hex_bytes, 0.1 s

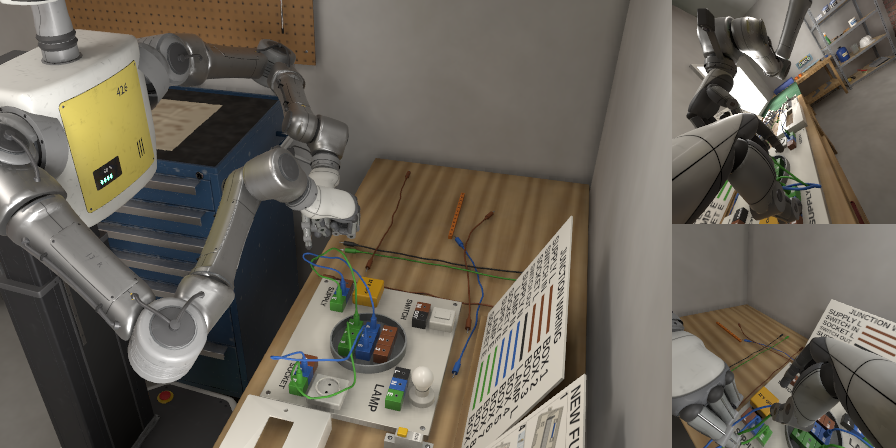R -20 756 1103, -1 93 36, 100 0 4, 14, tips 15 30 134, 16 72 135, 7 47 80, -11 44 71. L -75 827 1183, -4 94 -33, 13 34 93, 47, tips 12 -8 133, 16 -95 135, 7 -47 80, -11 -43 71. Base. Camera 966, -2 56 83, 100 3 0

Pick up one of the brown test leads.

800800800800800800DDB8008008008008008008008008008008008007F28007B97FE8067E08C8800800800800800800800800800800800800800800800
